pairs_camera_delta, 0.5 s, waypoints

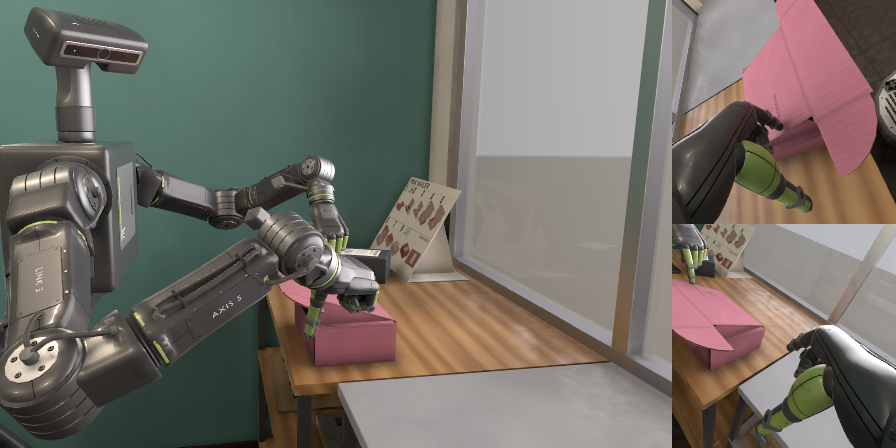R 4 138 868, -5 81 58, 75 -36 56, 68, tips 15 -9 124, 15 103 124, 6 44 74, -10 41 66, -21 39 59. L -39 91 1294, -11 95 28, -39 -30 87, 64, tips 15 9 124, 15 -97 126, 6 -43 74, -10 -40 66, -21 -39 60. Base. Camera 444, 2 -98 -17

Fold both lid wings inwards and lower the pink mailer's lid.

R: position x=-17 y=+0 z=+3 rotation rx=-3.1 ry=-34.7 rz=-16.8 grip=-1 thumb thumb_x=+0 thumb_y=+0 thumb_z=+0 index index_x=+0 index_y=+0 index_z=+1 middle middle_x=+0 middle_y=+0 middle_z=+0 ring ring_x=+0 ring_y=+0 ring_z=+0 little little_x=+0 little_y=+0 little_z=-1 | L: position x=-13 y=+1 z=-5 rotation rx=-0.6 ry=-16.1 rz=+5.3 grip=-1 thumb thumb_x=+0 thumb_y=-1 thumb_z=+0 index index_x=+1 index_y=+4 index_z=+1 middle middle_x=+0 middle_y=+0 middle_z=-1 ring ring_x=+0 ring_y=+0 ring_z=-1 little little_x=+0 little_y=+0 little_z=+0 | base forward=+0 left=+1 turn_left=+0.0
